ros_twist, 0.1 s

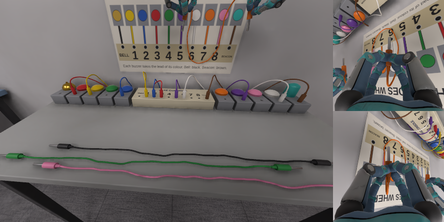R 599 -247 320, 56 34 -76, 1 91 41, 4, tips 0 -3 119, 6 0 121, 0 15 121, -15 0 121. L 615 -51 319, 48 -34 -81, 4 93 -37, 5, tips 0 5 120, 5 0 120, 0 -14 120, -15 0 121. Base. Head 0 35. Camera 165 0 278, 82 0 -57, 0 -100 0

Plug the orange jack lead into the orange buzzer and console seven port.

right_twist: {linear: {x: 0.064, y: 0.016, z: -0.075}, angular: {x: 0.36, y: -0.23, z: -0.19}}
right_gripper: {position: 0.000}
right_thumb: {thumb_x: 0.000, thumb_y: 0.000, thumb_z: 0.000}
right_index: {index_x: 0.000, index_y: 0.000, index_z: 0.000}
right_middle: {middle_x: 0.000, middle_y: 0.000, middle_z: 0.000}
right_ring: {ring_x: 0.000, ring_y: 0.000, ring_z: 0.000}
left_twist: {linear: {x: 0.056, y: -0.115, z: -0.080}, angular: {x: -0.41, y: -0.12, z: 0.28}}
left_gripper: {position: 0.000}
left_thumb: {thumb_x: 0.000, thumb_y: 0.000, thumb_z: 0.000}
left_index: {index_x: 0.000, index_y: 0.000, index_z: 0.000}
left_middle: {middle_x: 0.000, middle_y: -0.008, middle_z: 0.009}
left_ring: {ring_x: 0.002, ring_y: 0.000, ring_z: 0.009}
cmd_vel: {linear: {x: 0.000, y: 0.000}, angular: {z: 0.00}}
head: {pan: 0.00, tilt: 0.00}
